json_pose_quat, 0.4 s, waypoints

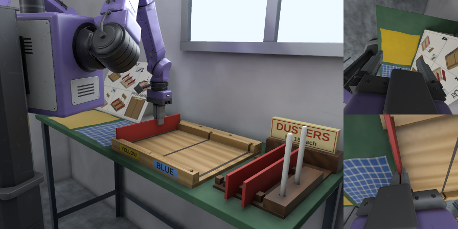R 407 -203 56, 0 0 -100, -37 -93 0, 7. L 540 334 251, 0 0 -100, 92 -40 0, 94. Base. Camera -526 -658 349, 89 38 -25, 40 -92 2
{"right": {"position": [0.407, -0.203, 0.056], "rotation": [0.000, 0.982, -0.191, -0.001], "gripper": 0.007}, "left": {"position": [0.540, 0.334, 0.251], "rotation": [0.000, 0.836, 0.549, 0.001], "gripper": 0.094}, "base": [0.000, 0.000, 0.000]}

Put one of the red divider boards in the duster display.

{"right": {"position": [0.407, -0.204, 0.050], "rotation": [0.000, 0.982, -0.191, -0.002], "gripper": 0.000}}
